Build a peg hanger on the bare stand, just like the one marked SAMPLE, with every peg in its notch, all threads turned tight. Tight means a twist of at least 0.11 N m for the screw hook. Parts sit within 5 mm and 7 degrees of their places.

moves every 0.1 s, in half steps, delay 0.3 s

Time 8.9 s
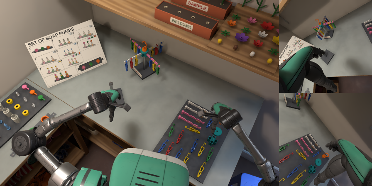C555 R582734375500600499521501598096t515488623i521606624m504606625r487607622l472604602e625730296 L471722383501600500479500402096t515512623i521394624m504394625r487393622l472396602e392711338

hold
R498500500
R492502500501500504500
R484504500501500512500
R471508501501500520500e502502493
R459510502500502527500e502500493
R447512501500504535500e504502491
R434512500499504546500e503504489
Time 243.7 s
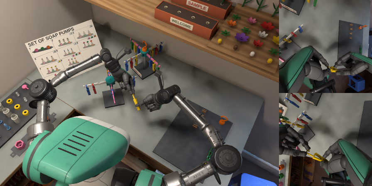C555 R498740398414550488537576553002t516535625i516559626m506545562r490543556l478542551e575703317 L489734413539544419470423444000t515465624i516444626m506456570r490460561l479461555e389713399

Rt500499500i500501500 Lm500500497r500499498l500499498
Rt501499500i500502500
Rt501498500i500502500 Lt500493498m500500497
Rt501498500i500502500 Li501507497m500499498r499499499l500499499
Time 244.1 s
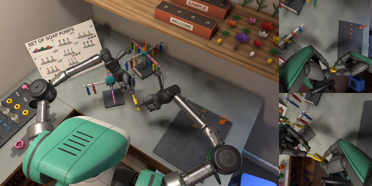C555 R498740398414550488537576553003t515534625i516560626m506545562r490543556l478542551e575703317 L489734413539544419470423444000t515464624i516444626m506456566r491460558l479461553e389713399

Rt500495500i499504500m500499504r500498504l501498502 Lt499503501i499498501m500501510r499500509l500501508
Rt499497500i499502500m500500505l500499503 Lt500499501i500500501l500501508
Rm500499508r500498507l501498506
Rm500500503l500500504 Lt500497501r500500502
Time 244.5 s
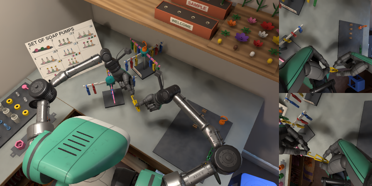C555 R498740398414550488537576553007t516532625i516563626m506545562r490543556l478542551e575703317 L489734413539544419470423444000t515460623i517450624m507455564r490459557l479460552e389713399

Ri500499499m500498505r500500503l500500502 Lt500496500
Rm500499504r500500502l500500502 Lt501496499i501505499
Rr500500502 Lt501495498i501506498m500500497r500500498l501500498
Rm500500502 Lr500500497l501500497
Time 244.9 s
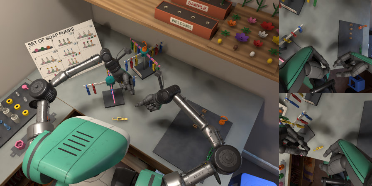C555 R498740398414550488537576553010t515529625i515565626m507544569r490541563l478540556e575703317 L489734413539544419470423444000t515461625i517448626m506457574r490460566l478461560e389713399

Rm500501502r500500502l500500501 Lt500495499i500504499m500500497
Lt500495499i500501500l500500499
Lt500496499i500499500m500500501r500500501
Rl501499501 Lt501494498i501504499m499500500r500499500
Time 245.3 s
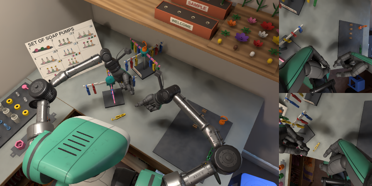C555 R498740398414550488537576553009t515529625i515564625m507543573r490541565l478540558e575703317 L489734413539544419470423444000t515461625i517451625m506457572r490460564l479461558e389713399

Li501504499m500500499r500499499
Lt500496499i500501500m500500499r500500499
Lt500494498i500504498r500500499
Lt500496498i500503499
Lt501502499i500496500m500500501r500500501l500500501
Lt500508500i498485502m500500503r500500502l500500502
Lt500511500i498483501m500500504
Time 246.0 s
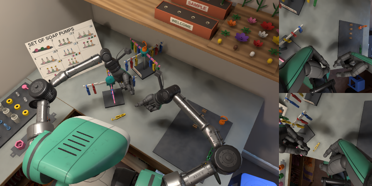C555 R498740398414550488537576553010t515529625i515564625m507544575r490541566l479539559e575703317 L489734413539544419470423444000t515460625i517449625m506457571r490459563l479461557e389713399

Lt500509500i498484501r500500502
Li499494498
hold
Lt500499500
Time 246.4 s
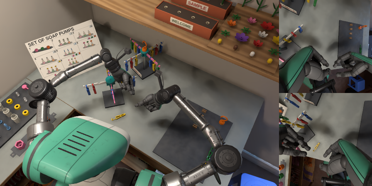C555 R498740398414550488537576553010t515529625i515564625m507544575r490541566l479539559e575703317 L489734413539544419470423444003t515467624i516441627m506457573r490459564l478461559e389713399

R498500501502498499500 L494498502t500499500
R494504502505494496500 L485498506503498503500
R488514507510486492500 L462494519509496507500
R479526513517474483500 L430490536516492513500
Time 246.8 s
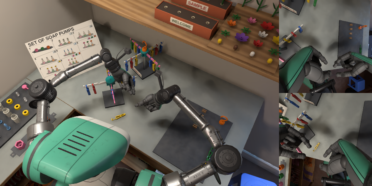C555 R498740398414550488537576553010t515529625i515564625m507544575r490541566l479539559e575703317 L489734413539544419470423444011t515472624i515435625m506457575r490459565l478461559e389713399

R471536518523464478500 L405486549522490517500
R466542522528458474500 L391486556525488520500e444474477
R463544521530456473500 L389486557528488521500e447474476
R465544520530458473500 L387486558528488521500e446480472
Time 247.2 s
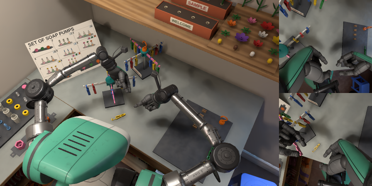C555 R496743400419556484536570561010t515529625i515564625m507544575r490541566l479539559e573703320 L482734417539551423475425438010t515471624i515435625m506457575r490459565l478461559e384712398

R465542520530458473500 L388484555528488521500
R464544519530458473500 L389486555527488524500
R462542519530456473500e470496538 L389486557527488524500
R462546519530456473500 L389488557526488522500
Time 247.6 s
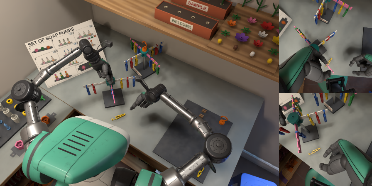C555 R490753404437574474525550583010t515529625i515564625m507544575r490541566l479539559e569703329 L460731430537569438491436424010t515471624i515435625m506457575r490459565l478461559e373707393

R464544517530458473500 L389488557528490521500
R463544515530458473500 L391486556528490521500e470496473
R463544515530458473500 L391486556528488521500e468494474
R465548516530458473500 L391488556528488521500
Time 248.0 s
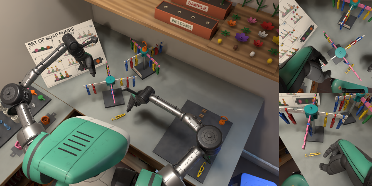C555 R484763408461589475504529596010t515529625i515564625m507544575r490541566l479539559e563703337 L436730442529584455507451413010t515471624i515435625m506457575r490459565l478461559e364706388

R467548515529458476500 L392490558528488521500
R468548513526462479500 L392490558529486523500
R476550510519472484500 L394488557526486522500
R487552505512484491500e481518518 L397488554525488520500
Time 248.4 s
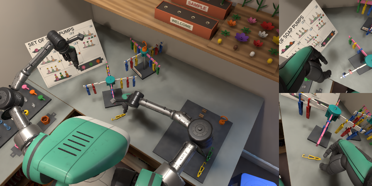C555 R477773412486598486478510597010t515529625i515564625m507544575r490541566l479539559e556704344 L413727454519595474520470407010t515471624i515435625m506457575r490459566l478461559e358706383

R496544501507494495500e489514511 L413492546522490517500e483502485
R500530500 L444496531516494513500
R500514500 L472496516509496507500
R502506499 L490498506
